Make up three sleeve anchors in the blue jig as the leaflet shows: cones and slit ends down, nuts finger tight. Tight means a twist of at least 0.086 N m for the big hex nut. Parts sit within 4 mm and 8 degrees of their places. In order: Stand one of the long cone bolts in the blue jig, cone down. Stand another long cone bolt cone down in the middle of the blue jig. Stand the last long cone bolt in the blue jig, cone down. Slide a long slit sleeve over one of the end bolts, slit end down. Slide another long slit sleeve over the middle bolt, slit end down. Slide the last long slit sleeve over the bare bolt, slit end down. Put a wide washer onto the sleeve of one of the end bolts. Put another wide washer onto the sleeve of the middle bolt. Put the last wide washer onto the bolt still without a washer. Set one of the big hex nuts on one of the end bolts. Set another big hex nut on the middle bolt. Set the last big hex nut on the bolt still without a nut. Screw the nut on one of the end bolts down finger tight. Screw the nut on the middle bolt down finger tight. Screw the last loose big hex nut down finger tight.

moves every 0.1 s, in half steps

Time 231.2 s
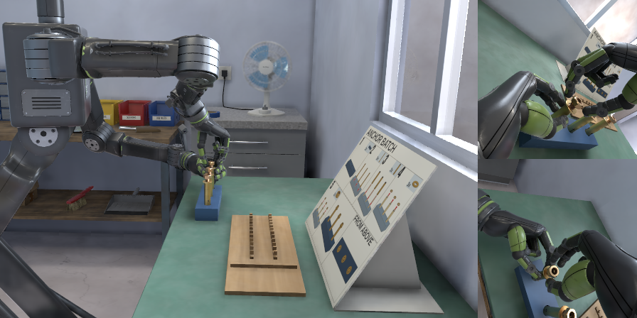C513 R485581586500600500574500567024t515527624i524566625m506566625r490540566l478539560e481508498 L484592587510514401401500490011t516467624i524441626m506441625r490458556l478458551e382578649

Rt500503500i500496500m500496500
Ri500496500m500496500
Rt500503500i500496500m500496500
Rt500503500i500496500m500496500
R500498498500508500500t500498500i500500501m500495500
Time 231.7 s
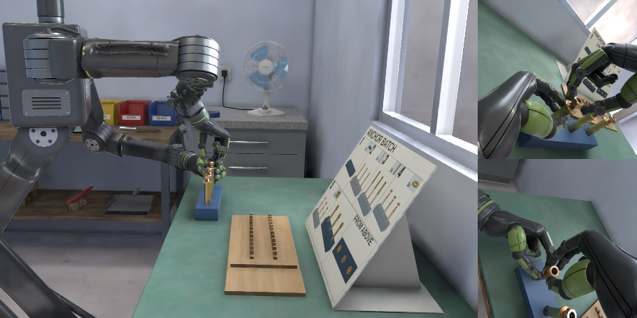C513 R485581586500600500574500567016t515530624i524561625m506561625r490540566l478539560e481508498 L484592587510514401401500490011t516467624i524441626m506441625r490457556l478458551e382578649

R498500498500544500500t501503499i499499499m500499499
R498500498498582500500t501512497i499495498m500497498r500500498l501501498
R496498500498600498500t502519495i499492497m500494497r500500497
R496498500498604498500t503519494i499490497m499492496r500500497l501501497
R496498500498604498500m499491496r500500497
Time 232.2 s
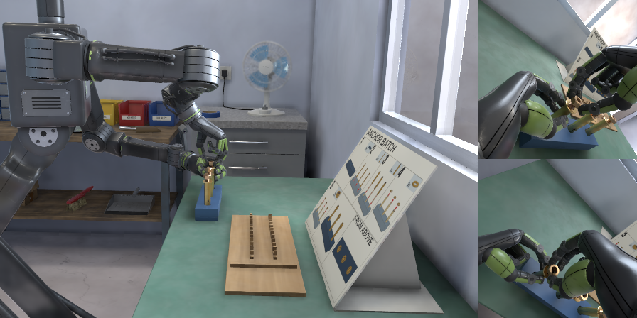C513 R485581586499600501600501503012t514533624i524561625m506559624r490540564l479540557e481514514 L484592587510514401401500490011t516467624i524441626m506441625r490457556l478458551e382578649

R496498498496604498500t503518494i498488496m499491496r500500497l500500498e483514587
R496496498496604498500r500500497l500500498e479486591 Lt499483494r500499500
R498496500496606498500m500492497r500500497l500500498
R498496500496606498500
R496496498498604500500t504519493r500501497l500501498
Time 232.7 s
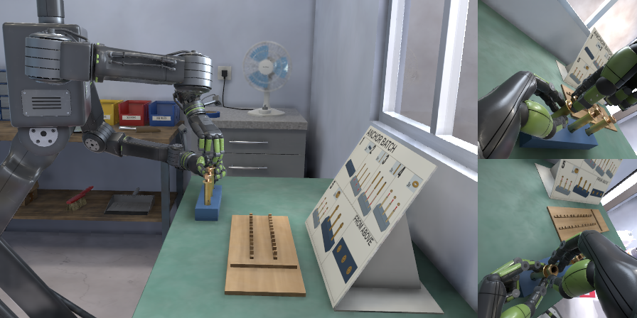C513 R485581586500600500558500419011t514533624i525560625m505557624r490540559l479540554e475518534 L484592587510514401401500490011t515467624i524441626m506441625r490457556l478458551e382578649

R498496498498604498500
R498496498498604498500
R498496498498602498500i497488496r499501499l500501498
R498496498498602500500
R498496498498604500500
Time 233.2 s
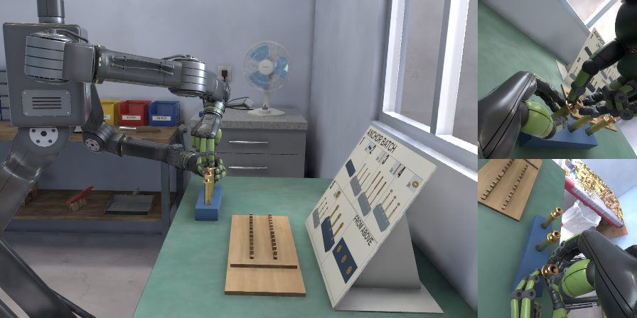C513 R485581586500600500465500406010t515533624i525561626m506557624r490542557l478542551e471520542 L484592587510514401401500490011t515467624i524441625m506441625r490457556l478458551e382578649

R498496496498604500500r500501499e506506488
R500496496498602498500
R500496496498602498500
R498498496498602500500
R498498496498604500500
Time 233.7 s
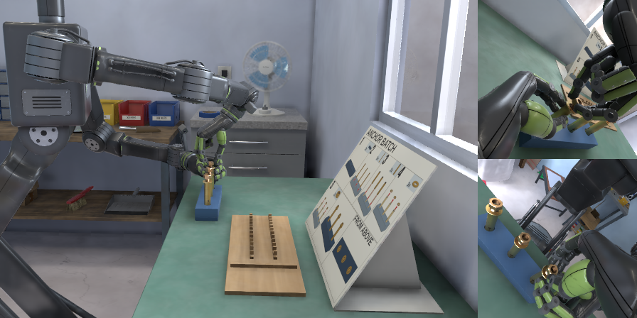C513 R485582586500600500403500476010t515533624i524561626m506557624r490543556l478542551e475523531 L484592587510514401401500490011t515467624i523441625m506441625r490457556l478458551e382578649

R498498496498604498500
R498498496498596498500
R496496498500560500500
R496496498500522502500t502518494i497487495m500494497
hold
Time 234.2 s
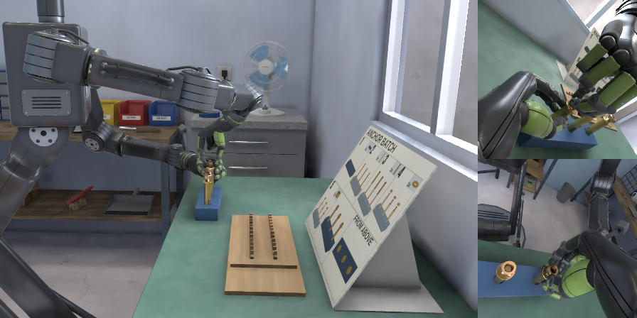C513 R485581586500600500409500541010t515533624i524561626m506557624r490543556l478542551e479526513 L484592587510514401401500490011t515467624i523442625m506441625r490457556l478458551e382578649

hold
hold
Rt501514495i498490496m500496498
R498496498t500505499i499497499m500499500
Rt500499500i500501500m500501500
Rt500497500i500503500m500503500
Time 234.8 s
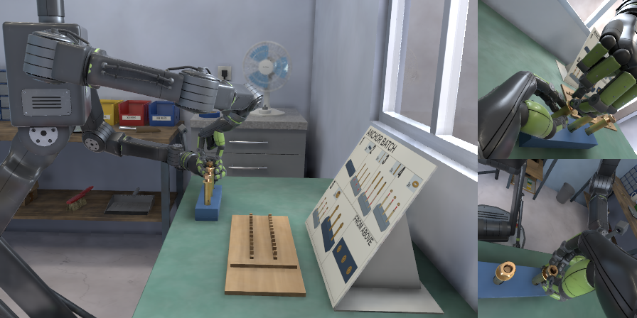C513 R485581586499600500409500541013t515531624i523561625m506557624r490543556l478542551e479526513 L484592587510514401401500490010t515467624i523442625m506441625r490457556l478458551e382578649

Rt500496500i500505500m500505500
Rt500493500i500508500m500511501r500500503l500498504
Rt501493500i500506500r500499504l500499503
Rt501497500r500498507l501498506
Rt500501500l501500503
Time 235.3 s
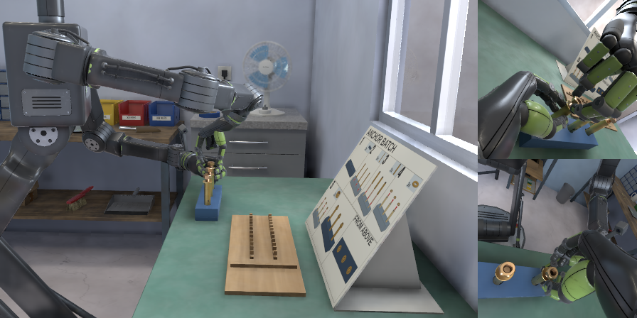C513 R485581586499600500409499541031t515523624i524569625m506568625r490541561l478540555e479526513 L484592587510514401401500490010t515467624i523441625m506441625r490457556l478458551e382578649

Rm501501500r500501503l500500503
R498498498502476500500t500501500r500500502l500500502
R498498498504434500500r500500502
R498496500504404500500
R498496500502394500500r500499501l500500501
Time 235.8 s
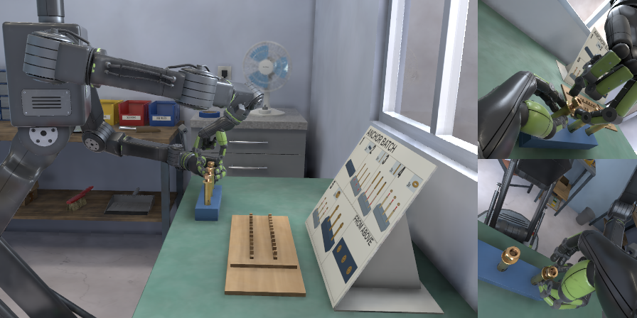C513 R485581586500600501400500500030t515524624i524569625m507569625r490541565l478540558e477524525 L484592587510514401401500490010t515467624i523441625m506441625r490457556l478458551e382578649

R498496500502394500500
R498496498502394500500
R498496496502394500500
R498498496502392500500
R498498498502394500500
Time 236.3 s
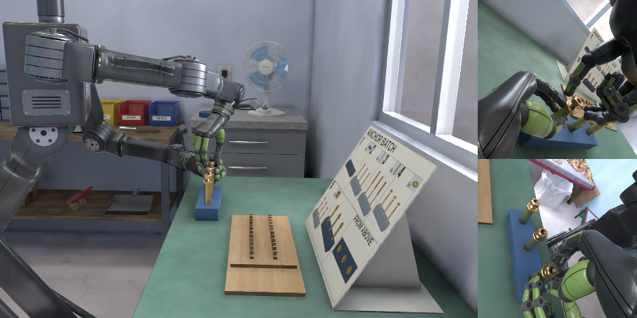C513 R485581586500600501446500416030t515524624i524569625m507569625r490540566l478540559e472520541 L484592587510514401401500490010t515467624i523441625m506441625r490457556l478458551e382578649

R500498496502394500500e502482502
R500498496502394500500e510486486
R500498496502394500500e513498478 Lt499483494i499509497m500506497
R498500496502394500500e517506461
R500498498502394502500e519510453
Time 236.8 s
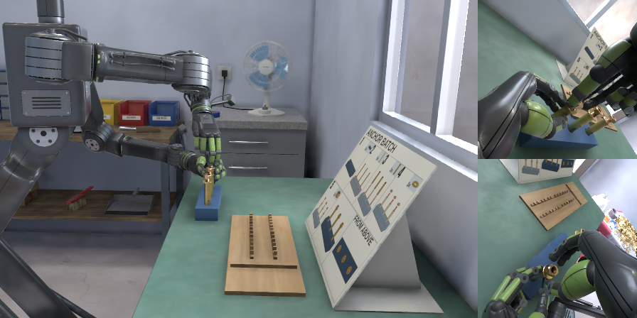C513 R485581586500600500542500409030t515524624i524569625m507569625r490540566l478540559e474517536 L484592587510514401401500490010t515467624i524441625m506441625r490457556l478458551e382578649

R500500498502396502500e520502447
R500498498502394500500
R500498498502394500500
R500500498502394502500
R500498498504396502500
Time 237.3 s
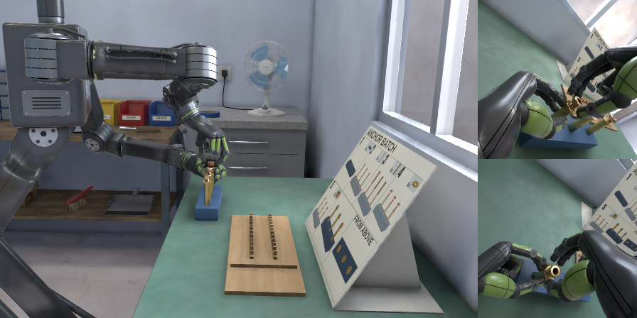C513 R485581587500600499599500486030t515524624i524569625m507569625r490540566l478540559e480511520 L484593587510514401401500490010t515467624i524441625m506441625r490457556l478458551e382578649

R500498496504396502500
R500500496502394502500
R502500498502394502500
R502498498504418502500
R502496498504460502500
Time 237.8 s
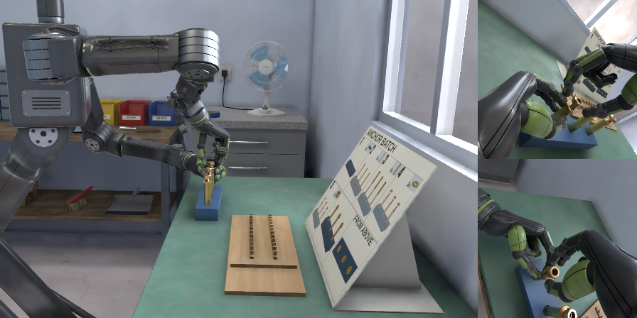C513 R485581586500600500570500571030t515524624i524569625m507569625r490540566l478540559e481505499 L484593587510514401401500490010t515467624i524441625m506441625r490457556l478458551e382578649

hold
hold
R500498500500502500500
Lt501484494
R498498498t500504500i500495500m500495500
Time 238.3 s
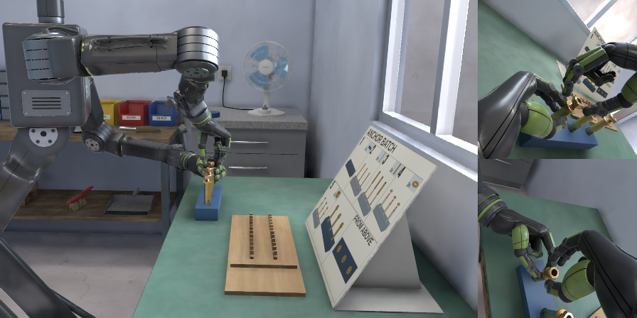C513 R485581586500600500567500574030t515524624i524570625m507569625r490540566l478540559e481504498 L484593587510514401401500490010t515467624i524441625m506441625r490457556l478458551e382578649

R498500494
Rt500504500i500495500m500495500
Rt500504500i500495500m500495500
Rt500504500i500495500m500495500
Rt500504500i500495500m500495500
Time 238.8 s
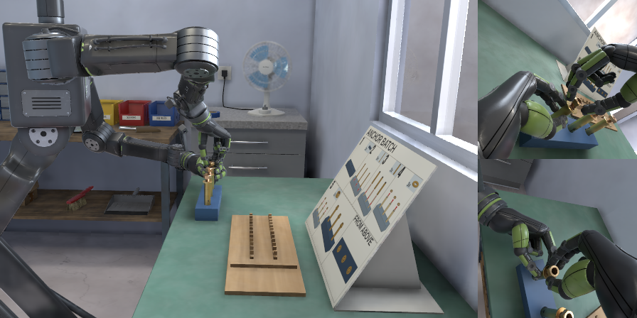C513 R485581586500600500567500574017t515530624i524562626m507561625r490540566l478540559e481504497 L484593587510514401401500490010t515467624i524441625m506441625r490457556l478458551e382578649

Rt499500500i500499500m500499500
Rt500508497i499496498m499497498r500500499
R498500498500524500500t501516495i499493497m499494497r500500497l501500498
R496500500498564498500t502521493i498490497m499491496
R496498502498594498500i498489497r500500497l501501497
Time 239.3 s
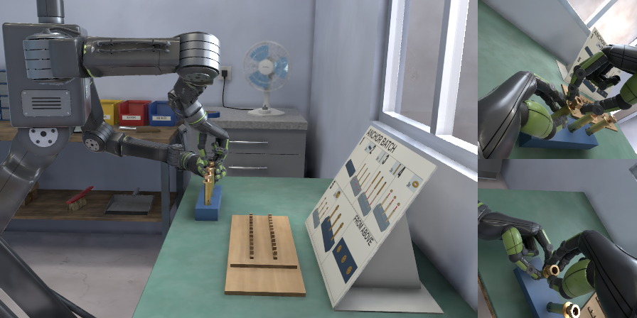C513 R485581586500600500587500550011t514533624i524561625m506558624r490540563l479540557e482506501 L484593587510514402401500490010t515467624i524441626m506441625r490457556l478458551e382578649

R496498502498604498500i498488496r500500497
R496498502498604498500t504519494r500500497l500500498
R496498502496604498500r500500497l500500498
R496498502496604498500
R496498502498606498500t505519493r500501497l500501498e477520585
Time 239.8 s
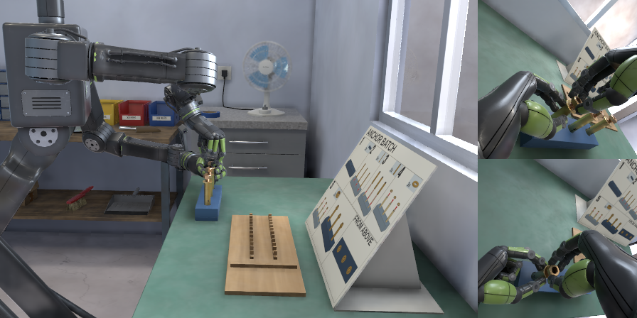C513 R485582587500600500590500456011t513533624i524560625m505558624r490540559l479540554e479515524 L484593587510514402401500490010t515466623i524441626m506441625r490457556l478458551e382578649

R496498502498606498500e474534571 Lt501484495i498511496
R498496502498604498500
R498498500498604500500r500501499l500501498
R498498500498604500500
R498496500498604500500
